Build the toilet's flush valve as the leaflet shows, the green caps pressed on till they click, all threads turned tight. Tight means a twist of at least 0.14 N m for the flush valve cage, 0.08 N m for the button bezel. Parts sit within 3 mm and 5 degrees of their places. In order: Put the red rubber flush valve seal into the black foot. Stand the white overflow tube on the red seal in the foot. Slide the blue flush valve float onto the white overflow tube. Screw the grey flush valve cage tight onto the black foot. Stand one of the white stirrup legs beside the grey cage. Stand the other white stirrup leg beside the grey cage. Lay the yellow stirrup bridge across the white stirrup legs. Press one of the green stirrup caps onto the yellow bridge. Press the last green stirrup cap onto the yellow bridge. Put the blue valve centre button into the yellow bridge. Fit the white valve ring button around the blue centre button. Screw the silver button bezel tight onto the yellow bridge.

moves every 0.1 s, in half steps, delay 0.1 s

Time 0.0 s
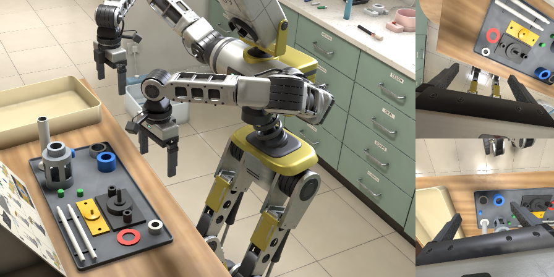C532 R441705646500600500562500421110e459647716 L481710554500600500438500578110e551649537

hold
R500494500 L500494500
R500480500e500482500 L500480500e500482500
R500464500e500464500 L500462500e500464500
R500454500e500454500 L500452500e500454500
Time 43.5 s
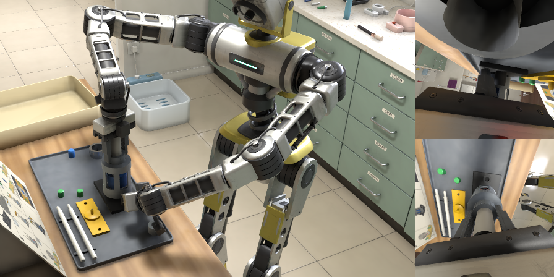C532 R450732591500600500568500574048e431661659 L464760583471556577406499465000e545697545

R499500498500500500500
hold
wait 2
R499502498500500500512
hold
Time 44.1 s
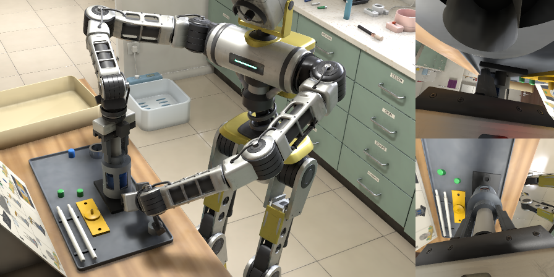C532 R450732591500600500568500573049e431661659 L464760583471556577406499465000e545697545

R500502500500496500500
R500502500500460500500
R498502501500418500500
R498502501500396500500
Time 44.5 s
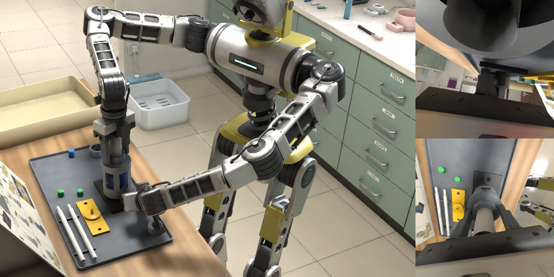C532 R450732591500600500551500586060e431662659 L464760583471556577406499465000e545697545

R500502500500390500500
R499502498500390500500e500498500
R497502500500390500500
R499500498500390500500
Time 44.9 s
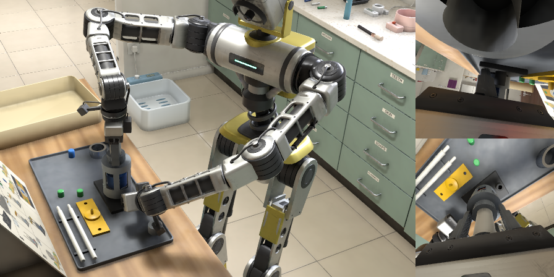C532 R450732591500600500472500596060e431662659 L464760583471556577406499465000e545697545

R499500498500392500500
R499502498500392500500
R500502500498390501500e500500503
R498500501498390501500
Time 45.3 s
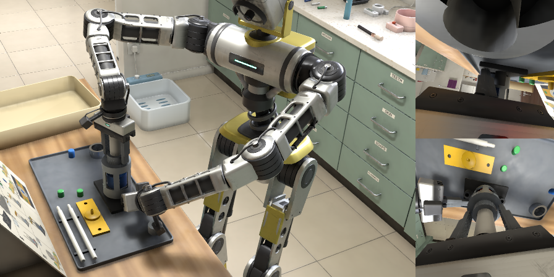C532 R450732591500600500410500544060e431663659 L464760583471556577406499465000e545697545

R497500500500390500500
R499500498500390500500
R499500498500390500500e500498500
R500502500500390500500
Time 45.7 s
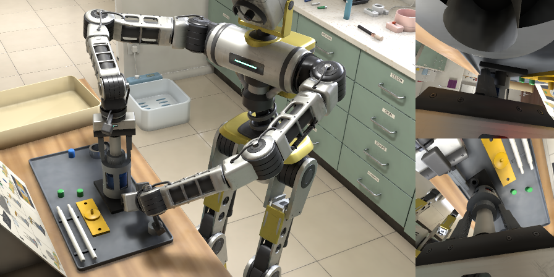C532 R450732591500600500407500463060e431664660 L464760583471556577406499465000e545697545

R500502500500390500500
R500502500500390500500
R500500500500390500500
R499500498500392500500e500498500
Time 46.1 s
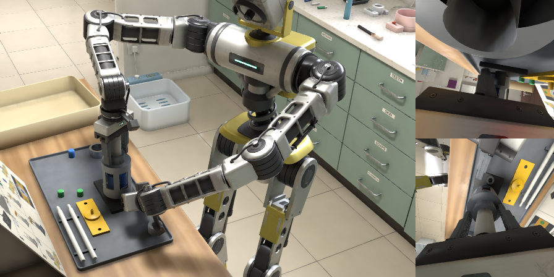C532 R450732591500600500464500407060e431665660 L464760583471556577406499465000e545697545

R499502498500394500500
R499500498500428500500
R500500500500470500500
hold
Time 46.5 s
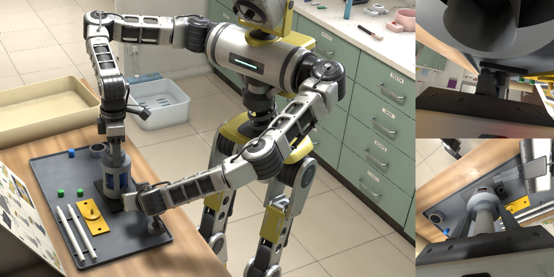C532 R450732591501600500526500403060e431665660 L464760583471556577406499465000e545697545

R499502498500500500481
hold
hold
hold
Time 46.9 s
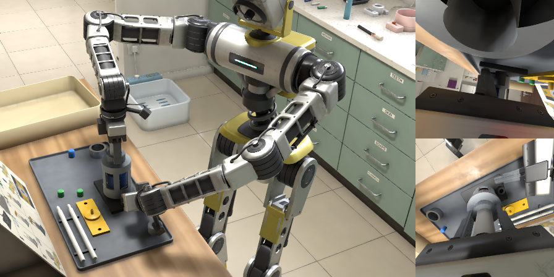C532 R450732591501600500527500404048e431665660 L464760583471556577406499465000e545697545

R499502498500500500492
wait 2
R499502498500546500500
R499502498500592500500
R499502498500608500500e502494496
R499502498502608499500
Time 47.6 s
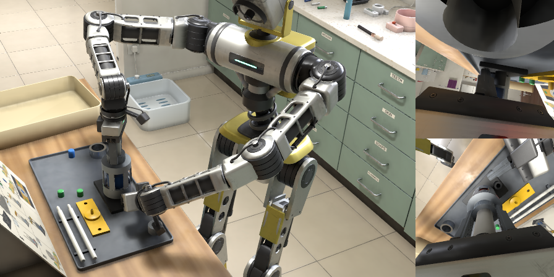C532 R450732591500600500473500404048e431664660 L464760583471556577406499465000e545697545

R499502498502608499500
R500502500502610499500
R500502500502610499500e500494500
R500502500500608497500
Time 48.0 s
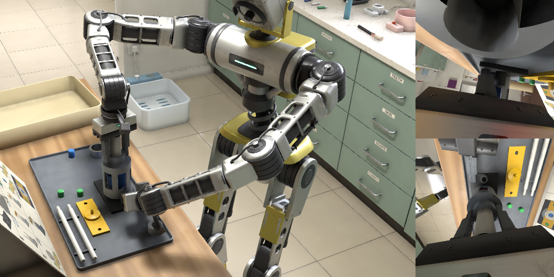C532 R450732591500600500411500454048e431664660 L464760582471556577406499465000e545697545

R500502500500608497500
R500502500500610497500
R500502500500610497500e502492499
R500502500500608497500
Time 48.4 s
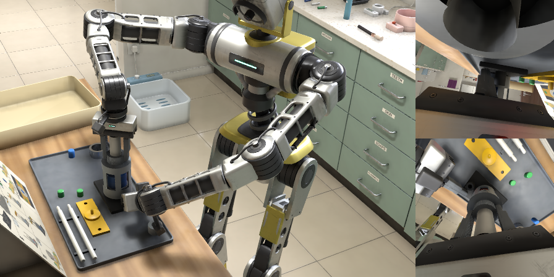C532 R450733591499600500406499534048e431663659 L464760583471556577406499465000e545697545

R500502500500608497500
R500502500499610498500
R500502500499610498500
R499502498499608498500
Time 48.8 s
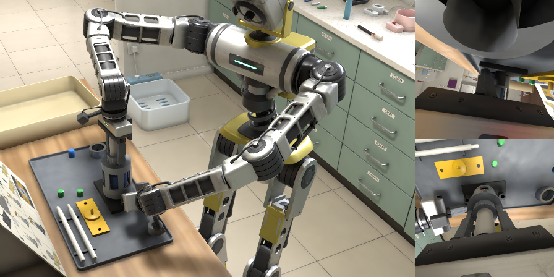C532 R450733591500600501461499592048e431663659 L464760583471556577406499465000e545697545

R499502498499608498500e500494503
R499502498499608498500
R499502498499608498500
R499502498500602500500
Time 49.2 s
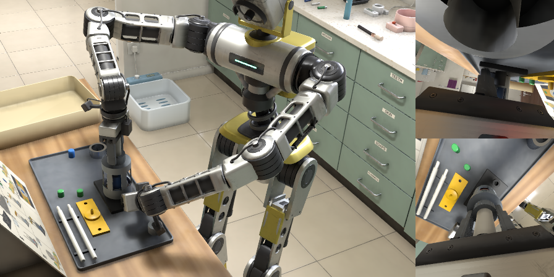C532 R450733591500600500541499591048e431662659 L464760583471556577406499465000e545697545

R499502498500564500500
R499502498498522501500
hold
hold
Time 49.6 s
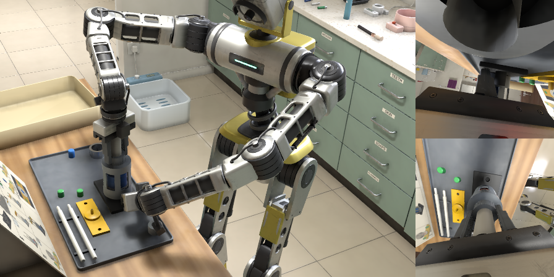C532 R450733591501600500565499576048e431662659 L464760583471556577406499465000e545697545

R499502498500500500512
hold
hold
hold
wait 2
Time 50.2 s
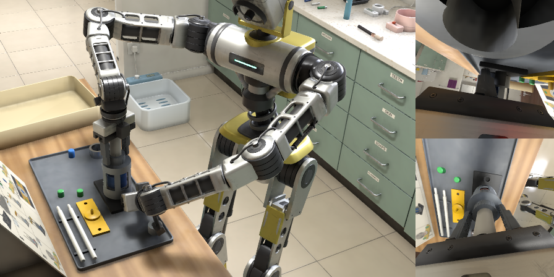C532 R450733591500600500565499576060e431662659 L464760583471556577406499465000e545697545

R500500500500492500500
R500500500500456500500e500496503
R498500501500418500500
R497500500500402500500
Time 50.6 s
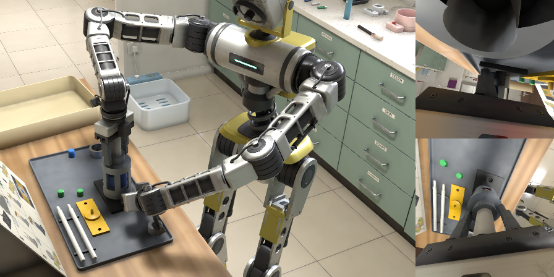C532 R450733591500600500537500593060e431662659 L464760582471556577406499465000e545697545

R499502498500398500500
R499502498500398500500e500500500
R500500500500398500500
R500500500500396500500
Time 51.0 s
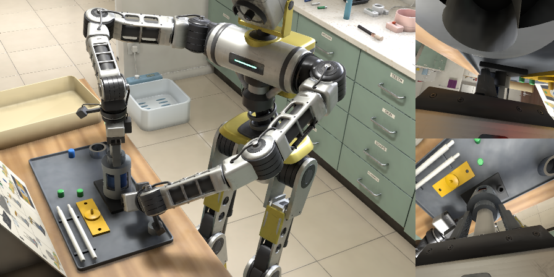C532 R450733591500600500462500593060e431662659 L464760583471556577406499465000e545697545

R499502498500396500500
R499502498499398498500e500500503
R499500498499398498500
R497500500498398501500
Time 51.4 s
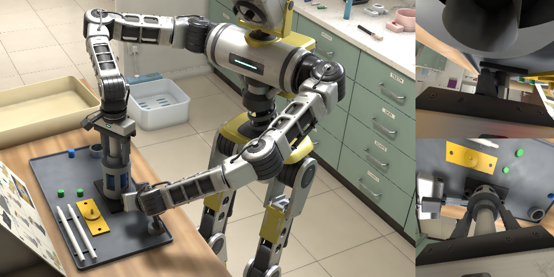C532 R450733591501600500408501539060e431663659 L464760583471556577406499465000e545697545

R498502501498398501500
R500500500500396500500
R499500498500396500500e500498500
R499502498500398500500
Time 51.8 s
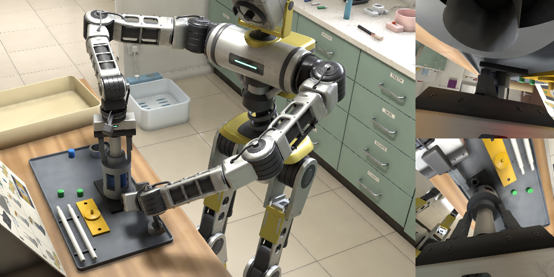C532 R450733591500600500407500463060e431664660 L464760583471556577406499465000e545697545

R500502500500398500500
R500500500500398500500
R500500500500398500500e500500500
R499500498500396500500
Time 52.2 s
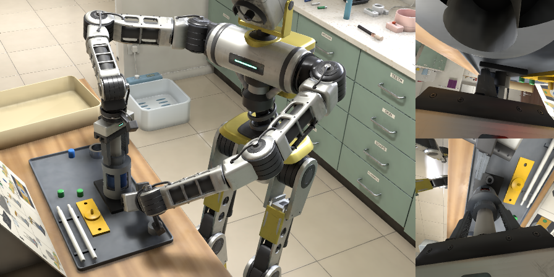C532 R450733591501600500459500409060e431665660 L464760583471556577406499465000e545697545

R499502498500404500500
R499502498500440500500
hold
hold
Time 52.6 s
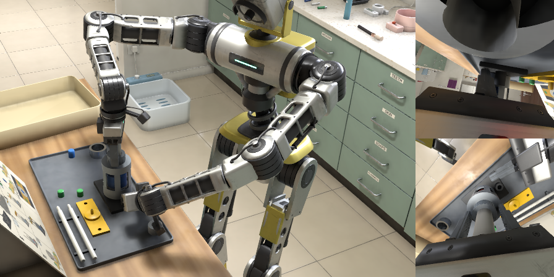C532 R450733591501600500504500400060e431665660 L464760583471556577406499465000e545697545

R500502500500500500481
hold
hold
hold
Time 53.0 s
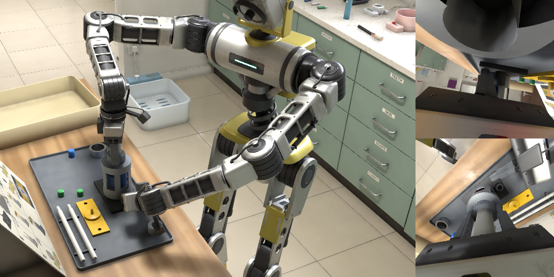C532 R450733591501600500504500400049e431665660 L464760583471556577406499465000e545697545

hold
R499500498500500500492
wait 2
R499500498500542500500
R499500498500584500500e502492496
R497502500500600500500
R497502500500600500500
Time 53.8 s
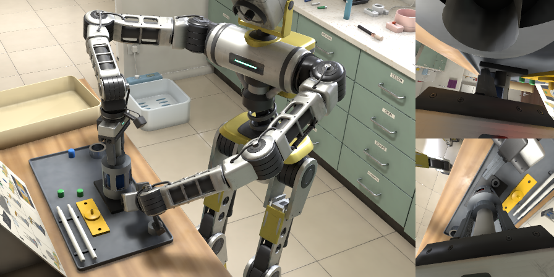C532 R450733591500600500456500410049e431664660 L464760583471556577406499465000e545697545

R500502500502600499500
R500502500502602499500
R500502500502602499500e500496500
R500502500502600499500
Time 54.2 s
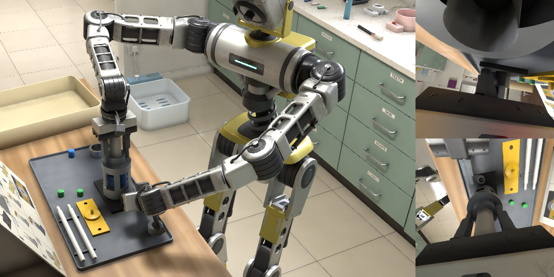C532 R450733591500600500406500466049e431664660 L464760583471556577406499465000e545697545

R500502500502600499500
R500502500500600497500e502494496
R500502500500600497500
R500502500500602497500
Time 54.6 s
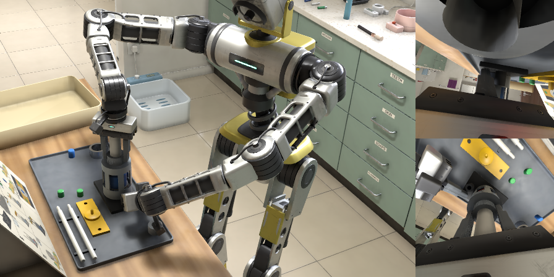C532 R450733591499600500408500539049e431663659 L464760583471556577406499465000e545697545

R500502500500602497500
R500502500500600497500
R500502500499600498500
R500502500499598498500e500496503
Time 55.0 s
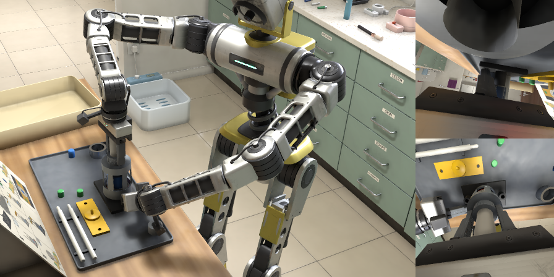C532 R450733591499600500461499592049e431663659 L464760583471556577406499465000e545697545

R499502498499580498500
R499502498499558498500
R499502498499540498500
R499500498499530498500
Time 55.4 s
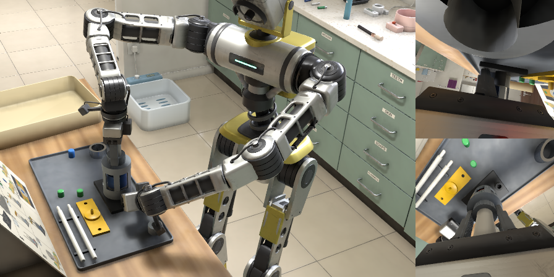C532 R450733591500600501507499600049e431663659 L464760583471556577406499465000e545697545

R499500498499522498500
R499500498497516500500
R499500498498512501500
R499500498500508500500
